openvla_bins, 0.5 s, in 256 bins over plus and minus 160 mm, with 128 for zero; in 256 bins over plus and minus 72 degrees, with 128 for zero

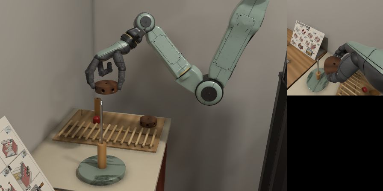R -131 -39 1202, -5 100 -2, -100 -5 -7, 70, tips 19 12 148, 31 101 150, 8 101 150, -13 51 67. Camera 712, 3 -93 -36

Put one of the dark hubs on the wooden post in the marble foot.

121 146 72 128 133 131 123 128 128 128 128 128 128 128 128 128 128 128 128
